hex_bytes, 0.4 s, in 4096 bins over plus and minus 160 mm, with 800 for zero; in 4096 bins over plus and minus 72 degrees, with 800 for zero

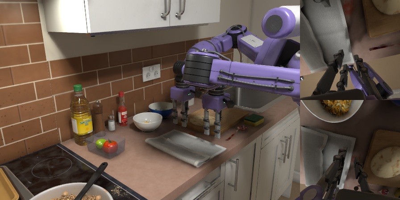R 139 484 1187, 0 100 0, 73 0 68, 29. L 263 484 1054, 1 100 0, 73 -1 68, 29. Camera 562, -1 30 95, 100 4 0

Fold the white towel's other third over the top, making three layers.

8117FFA097F880B80CC5F8117E0A0C8008007FFC5E
